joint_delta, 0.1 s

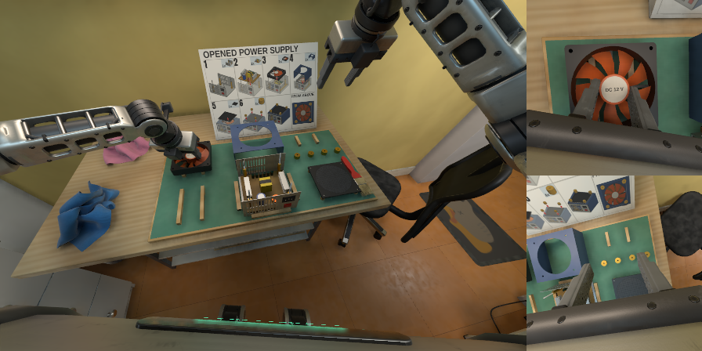R joints 81 29 -54 85 -116 101 31, 572 -152 267, 39 10 -92, 24 -97 0, 63. L joints 74 57 -89 104 59 -64 -127, 514 258 55, 42 -1 -91, -3 -100 0, 40. Torso joints 451. Base. Head 3 51. Camera 116 4 458, 62 3 -78, 5 -100 0

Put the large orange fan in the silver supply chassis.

R500501500501500500500500 L512501507515508480505490 E500500
